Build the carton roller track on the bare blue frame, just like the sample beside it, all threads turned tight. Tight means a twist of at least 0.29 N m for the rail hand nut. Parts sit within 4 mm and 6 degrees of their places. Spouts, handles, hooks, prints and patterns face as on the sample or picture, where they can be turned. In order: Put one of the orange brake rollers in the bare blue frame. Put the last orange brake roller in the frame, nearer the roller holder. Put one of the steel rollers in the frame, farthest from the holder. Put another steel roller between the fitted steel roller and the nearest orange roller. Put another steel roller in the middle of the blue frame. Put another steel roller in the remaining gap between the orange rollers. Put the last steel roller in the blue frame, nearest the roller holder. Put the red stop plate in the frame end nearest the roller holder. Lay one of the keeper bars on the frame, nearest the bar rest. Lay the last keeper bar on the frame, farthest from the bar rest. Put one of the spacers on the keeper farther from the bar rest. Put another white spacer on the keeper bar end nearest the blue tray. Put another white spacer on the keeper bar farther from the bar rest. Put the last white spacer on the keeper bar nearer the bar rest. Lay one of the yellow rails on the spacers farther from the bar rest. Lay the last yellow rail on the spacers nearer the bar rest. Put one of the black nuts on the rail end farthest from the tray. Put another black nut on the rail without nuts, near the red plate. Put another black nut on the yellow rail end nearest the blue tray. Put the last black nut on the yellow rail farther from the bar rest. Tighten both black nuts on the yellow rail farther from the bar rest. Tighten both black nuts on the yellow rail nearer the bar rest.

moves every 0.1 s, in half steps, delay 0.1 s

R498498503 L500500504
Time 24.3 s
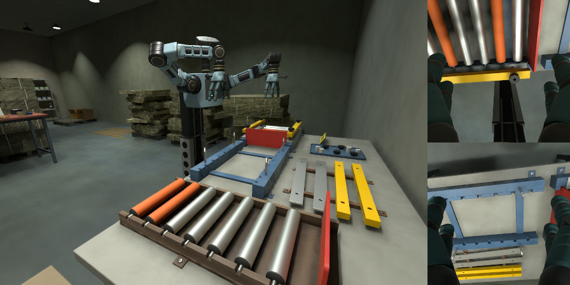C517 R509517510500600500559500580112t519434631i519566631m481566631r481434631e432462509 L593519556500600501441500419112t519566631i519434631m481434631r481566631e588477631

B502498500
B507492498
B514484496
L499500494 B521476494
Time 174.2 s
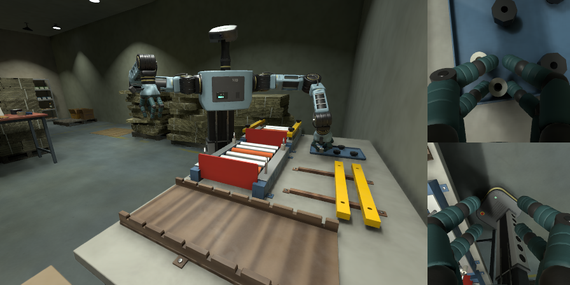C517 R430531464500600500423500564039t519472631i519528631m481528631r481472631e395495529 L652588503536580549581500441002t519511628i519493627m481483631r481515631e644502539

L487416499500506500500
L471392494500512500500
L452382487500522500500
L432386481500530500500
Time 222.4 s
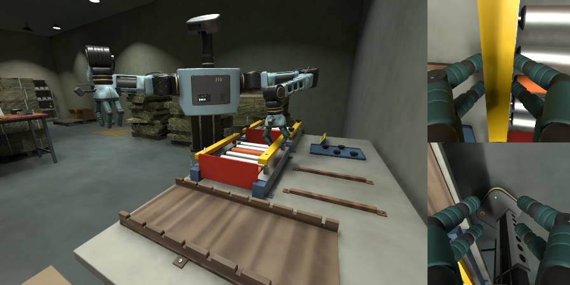C517 R406531418500600500423500564039t519472631i519528631m481528631r481472631e370495483 L569566448510599495415511551025t519520630i519479630m481479630r481520630e621495500

L499514502
L499530502
L501538503
L501534503t500484494i500528487m500528487r500474488
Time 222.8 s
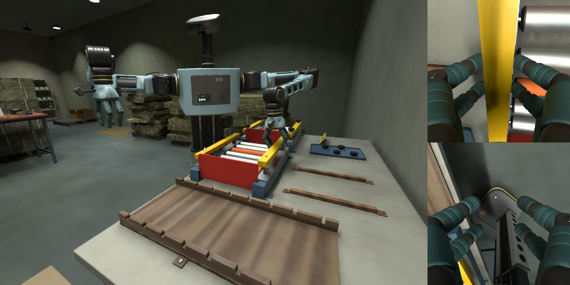C517 R406531418500600500423500564039t519472631i519528631m481528631r481472631e370495483 L569569448510599495415511551025t519520630i519479630m481479630r481520630e621496499

L501522503t500495498i500510497m500510497r500491497
L501512503t500501500i500499500m500499500r500501500
Lt500503500i500497500m500497500r500503500
Lt500504500i500495500m500495500r500504500
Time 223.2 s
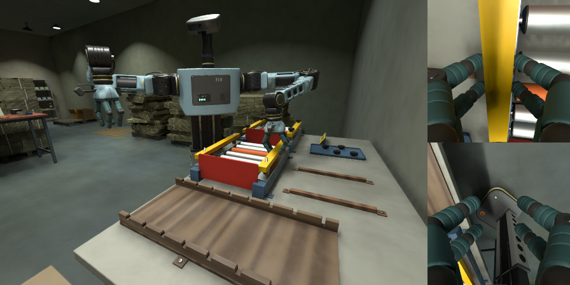C517 R406531418500600500423500564039t519472631i519528631m481528631r481472631e370495483 L569572448510599495415511551030t519523630i519477631m481477631r481523630e620497498

Lt500506500i500494500m500494500r500506500
Lt500505501
Lr500503501
hold
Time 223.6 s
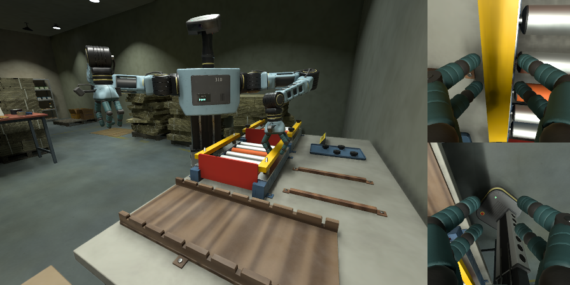C517 R406531418500600500423500564039t519472631i519528631m481528631r481472631e370495483 L569573448510599495415511551042t519529631i519471631m481471631r481529631e620497498

hold
L502484504
L509468505498498499500t500501500i500499500m500498500r500502500
L527444514496494502500
L551432524495490504500
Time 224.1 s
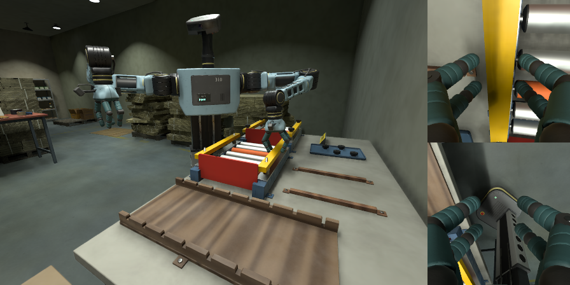C517 R406531418500600500423500564039t519472631i519528631m481528631r481472631e370495483 L570568449510599494414511550043t519530631i519471631m481470631r481530631e621497502

L579432536491484506500
L601442546489480510500
L616456552487476510500e479554675
L623468557487474510500e461560666
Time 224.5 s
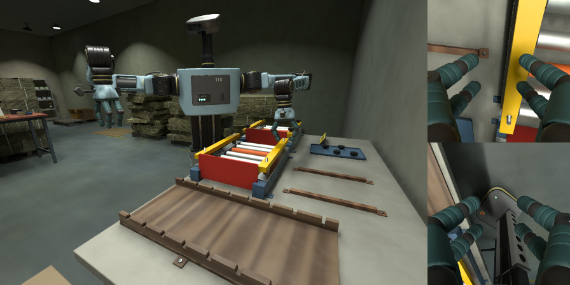C517 R406531419500600500423500564039t519472631i519528631m481528631r481472631e370495483 L585558455505599489409509540043t519530631i519470631m481470631r481530631e621501527

L624478558486474508500e446566652
L626486559486474508500
L626492559484474507500
L628496560484474507500e435540591
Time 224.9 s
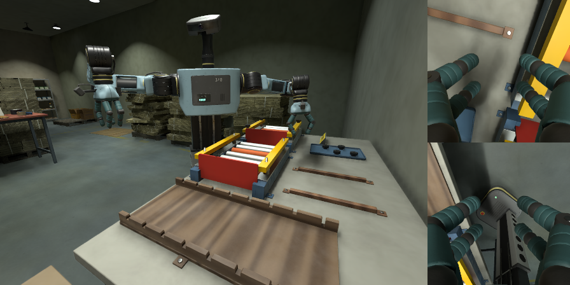C517 R406531418500600500423500564039t519472631i519528631m481528631r481472631e370495483 L602555463502598481404507528043t519530631i519470631m481470631r481531631e615509546

L628498560484474507500e440536571
L628500560482474506500e446534554
L628504560483474504500e455524543
L628506560483474504500e465522530
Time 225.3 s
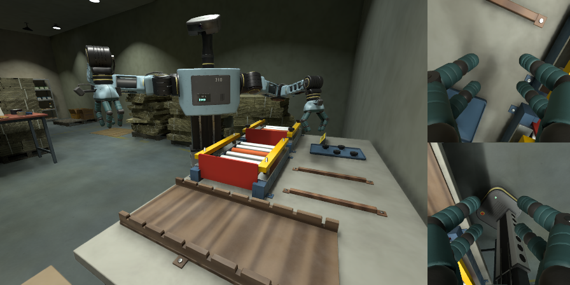C517 R406531419500600500423500564039t519472631i519528631m481528631r481472631e370495483 L626555473501596470401504511043t519530631i519470631m481469631r481531631e602517561

L628510560482474503500e474518519
L626516559482472503500e479522511
L624526558483474501500e488518504
L621538555483474501500e494516499
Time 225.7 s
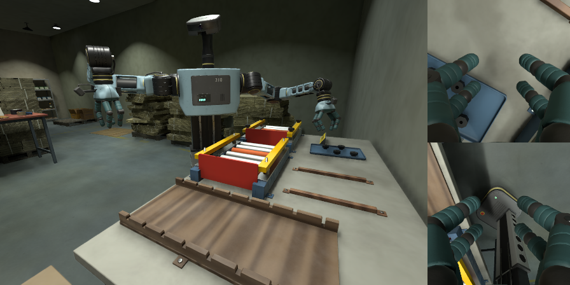C517 R406531419500600500423500564039t519472631i519528631m481528631r481472631e370495483 L644556481502592462400502498043t519530631i519470631m481469631r481531631e599519563

L615552554484476499500e497520493
L606568549484476499500e501524487
L589586543488480497500e502526485
L569598533492484498500e503526483
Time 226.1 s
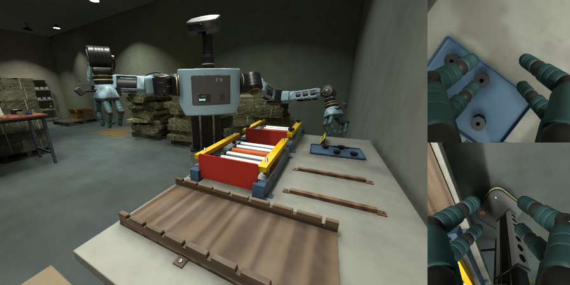C517 R406531419500600500423500564039t519472631i519528631m481528631r481472631e370495483 L664567490507588453401499483043t519530631i519470631m481469631r481531631e599524561

L543592522495490497500e502524485
L523574512e500520488
L510546506
L502522504
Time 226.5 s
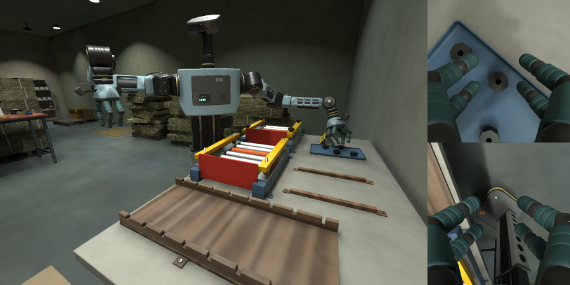C517 R406531419500600500423500564039t519472631i519528631m481528631r481472631e370496483 L670580492510587451402499479043t519530631i519470631m481469631r481531631e599527559

hold
L499502502
hold
hold
hold
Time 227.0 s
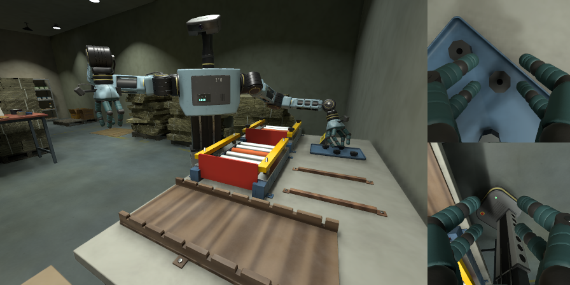C517 R406531419500600500423500564039t519472631i519528631m481528631r481472631e370496483 L670581493511587451402500479043t519530631i519470631m481469631r481531631e599527559

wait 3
L498516496500498500500
L497534493
L497542493
L498540496t500494500i500505501m500505501r500494500
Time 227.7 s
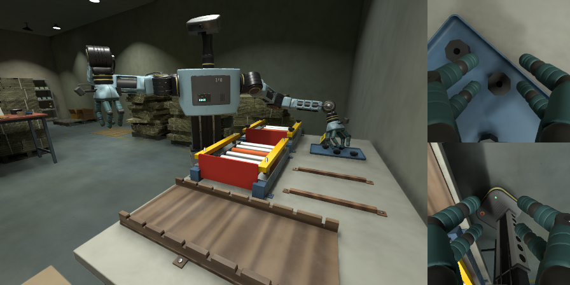C517 R406531419500600500423500564039t519472631i519528631m481528631r481472631e370496483 L670585492511587452402500478043t519530631i519470631m481469631r481531631e599528558

L500528500t500499500i500501500m500501500r500498500
L499516502t500495499i500507499m500507499r500492498
L499508502t500495500i500505500m500505500r500495500
Lt500496500r500495500
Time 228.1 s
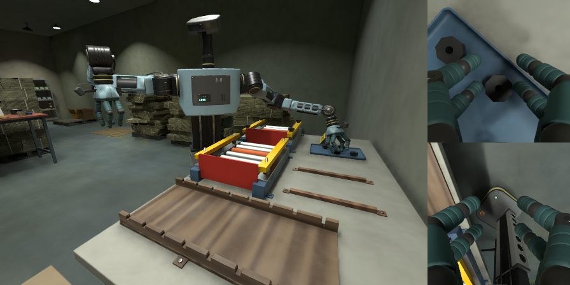C517 R406531419500600500423500564039t519472631i519528631m481528631r481472631e370496483 L670589491511587452403500478033t519525630i519476630m481475630r481524630e600529557

Lt500496501i500504501m500504501r500497501
Lt500501500i500501500m500501500r500499500
Lt500497499i500505498m500506498r500494498
Lt500494498i500510497m500511497r500488497
Lt500491497i500513495m500515495r500485495
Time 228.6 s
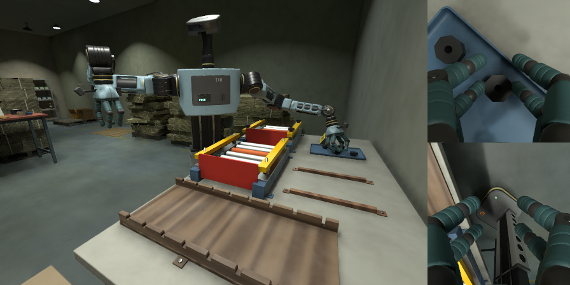C517 R406531419500600500423500564039t519472631i519528631m481528631r481472631e370496483 L670589491511587452403500478022t519520630i519482630m481477631r481522631e600529557

Li500510497m500514496
L499496502t500497499i500505498
L497480501e497502501
L497458498
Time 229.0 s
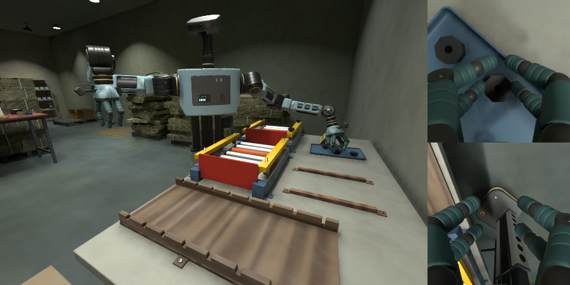C517 R406531419500600500423500564039t519472631i519528631m481528631r481472631e370496483 L670589492511587452403500478007t519514628i519491627m481477631r481522631e599529557

L489428491499504502500
L479402480499506502500e502476513
L462390467500512500500e502476513
L445390452500518500500e504478509
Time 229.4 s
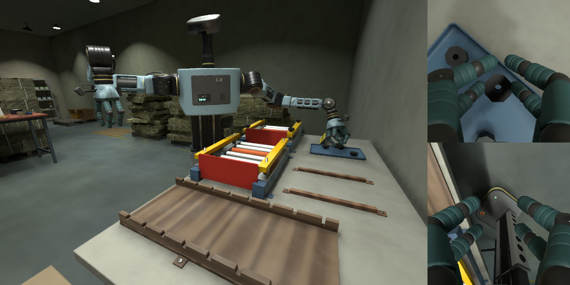C517 R406531419500600500423500564039t519472631i519528631m481528631r481472631e370495483 L667575489509587451402500481007t519514628i519491627m481477631r481522631e599526559

L427404439500524500500e506480506
L414418430499528502500e510484499
L403436424499532502500e513486494
L396450422499534502500e513492490
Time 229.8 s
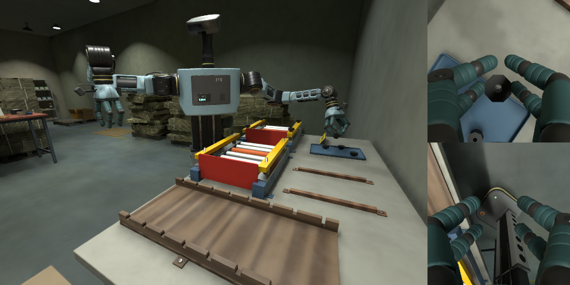C517 R406531419500600500423500564039t519472631i519528631m481528631r481472631e370495483 L654560478503587450400500495007t519514628i519491627m481477631r481522631e600523560

L388462422499536502500e516492486
L385474424499536502500e518492483
L381482427499538502500e521490480
L379490430499538502500e524490477
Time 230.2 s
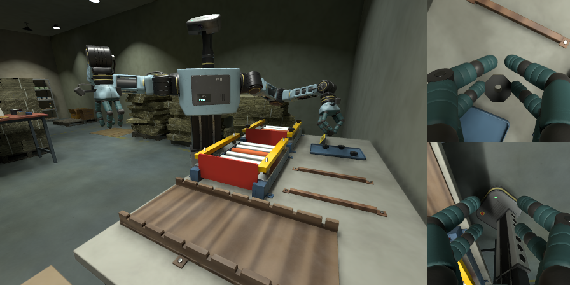C517 R406531419500600500423500564039t519472631i519528631m481528631r481472631e370495483 L636555465493587451401500515007t519514628i519491627m481477631r481522631e603521558

L375494432499540502500e526490474
L373498436499540502500e529488468
L371498439499540502500e532484463
L369500445499540502500e535480458
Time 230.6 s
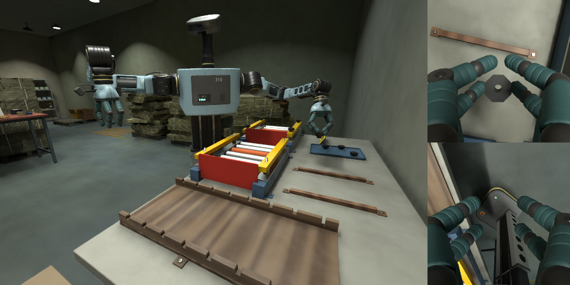C517 R406531419500600500423500564039t519472631i519528631m481528631r481472631e370495483 L618554455483587454406500534007t519514628i519491627m481477631r481522631e606520554

L366498451499540502500e537476452
L366500455499540502500e539470444
L365498459499540502500
L364500466499540502500
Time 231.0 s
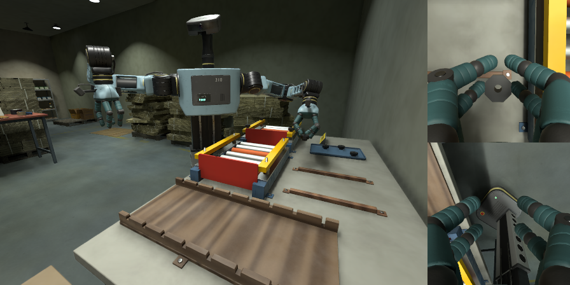C517 R406531418500600500423500564039t519472631i519528631m481528631r481472631e370495483 L593554446472587459417500556007t519514628i519491627m481477631r481522631e614514544

L361500471499540502500
L360500475499540502500
L359500481499540502500
L357500485499540502500
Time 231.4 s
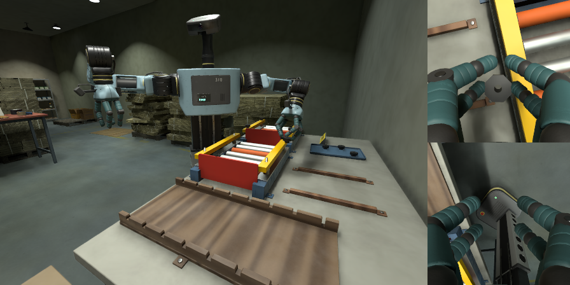C517 R406531418500600500423500564039t519472631i519528631m481528631r481472631e370495483 L570555441464587467432500573007t519514628i519491627m481477631r481522631e621504529

L358498490498540503500
L358498495500540504500
L356498501500540504500
L356500505501540503500
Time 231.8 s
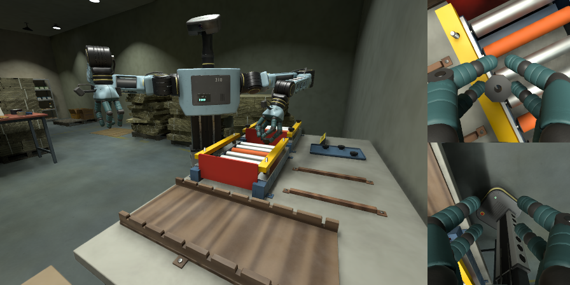C517 R406531418500600500423500564039t519472631i519528631m481528631r481472631e370495483 L550554439458587474448500585007t519514628i519491627m481477631r481522631e622496513

L355500510499538502500
L358500514499538502500
L357498518499538502500
L360498522499538502500
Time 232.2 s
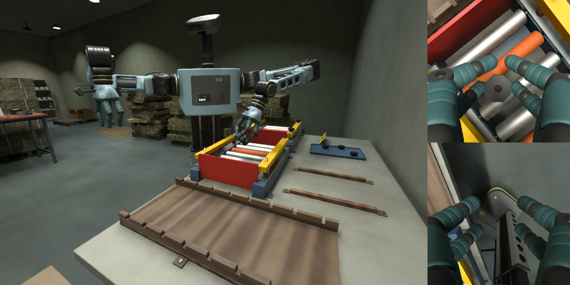C517 R406531418500600500423500564039t519472631i519528631m481528631r481472631e370495483 L523555440453587486470500595007t519514628i519491627m481477631r481522631e613486484

L359500526500538504500
L362502530500536504500
L364504534500534504500e394494402
L373506535499532502500
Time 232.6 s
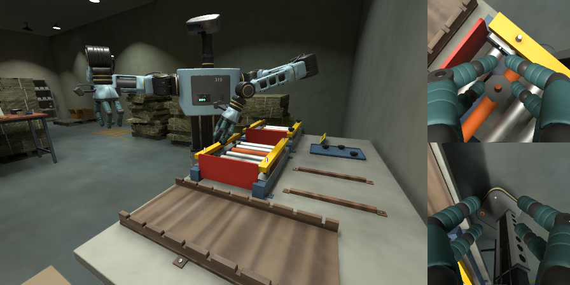C517 R406531418500600500423500564039t519472631i519528631m481528631r481472631e370495483 L500555445451587496491499600007t519514628i519491627m481477631r481522631e598484465

L398512532499526502500
L427514523499518502500
L462512516
L485506509
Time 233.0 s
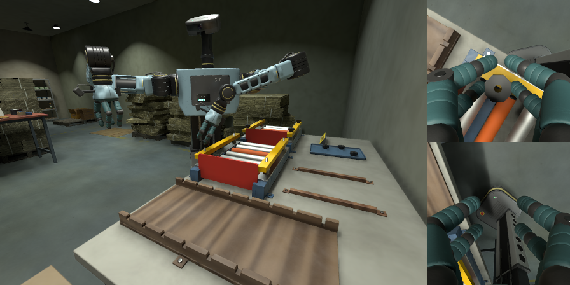C517 R406532418500600500423500564039t519472631i519528631m481528631r481472631e370495483 L486557449451587502503499600007t519514628i519491627m481477631r481522631e585485456

L497502505499502502500
hold
hold
hold
L502502504
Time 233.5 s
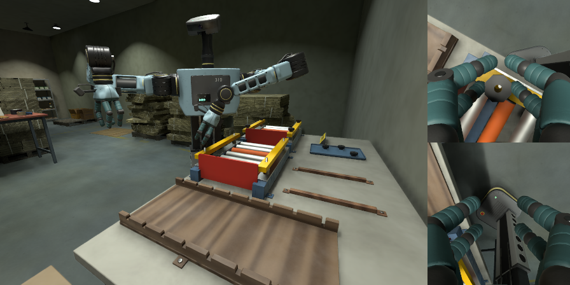C517 R406531418500600500423500564039t519472631i519528631m481528631r481472631e370495483 L485557449450587502504500600007t519514628i519491627m481477631r481522631e584485455

L506504506
L506508509
L506512506
L502514504
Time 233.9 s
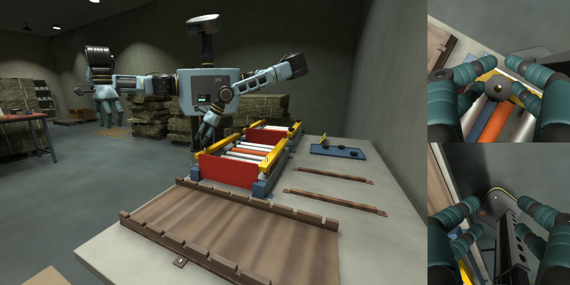C517 R406531418500600500423500564039t519472631i519528631m481528631r481472631e370495483 L485558449450587502504500600007t519514628i519491627m481477631r481522631e585485455

L501514503
L501514503
L502514504r500487496
L502494501
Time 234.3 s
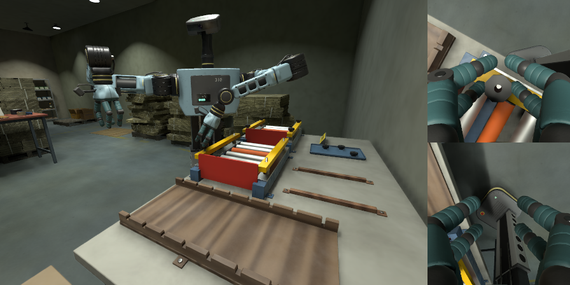C517 R406531418500600500423500564039t519472631i519528631m481528631r481472631e370495483 L485561450450587502504500600007t519514628i519491627m481477631r481522630e584486455

hold
hold
hold
hold
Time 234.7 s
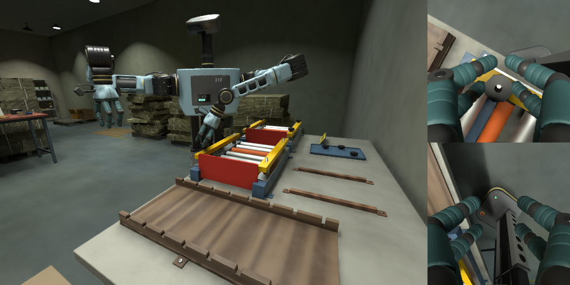C517 R406531418500600500423500564039t519472631i519528631m481528631r481472631e370495483 L485560450450587502504500600007t519514628i519491627m481477631r481522631e585486455

hold
L503492502
L504486500
hold
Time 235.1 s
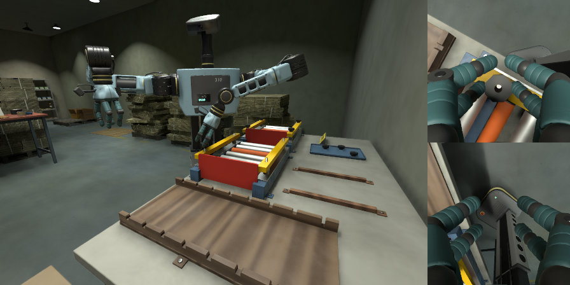C517 R406531418500600500423500564039t519472631i519528631m481528631r481472631e370495483 L485559449450587502503500600007t519514628i519491627m481477631r481522631e585486455

hold
L501496503
hold
hold
